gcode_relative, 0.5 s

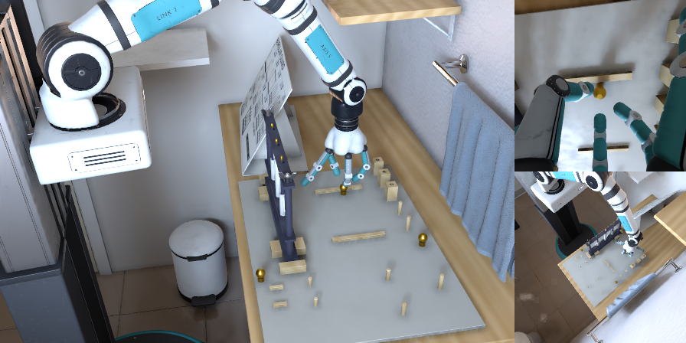R 641 143 808, 0 0 -100, 42 -91 0, 38, tips 0 -27 146, 113 -37 129, 16 22 147, -16 21 146, -108 -35 133. Camera 199 -989 1635, 15 82 -55, 97 -22 -6

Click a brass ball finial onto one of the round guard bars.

G91 G1 X-0.6 Y-0.9 Z-17.2 A-0.1 B0.1 C-0.5 S31.5
M100 (thumb) 0.0 5.1 0.0
M100 (middle) -3.1 -4.0 0.0
M100 (ring) 2.3 -3.2 0.0
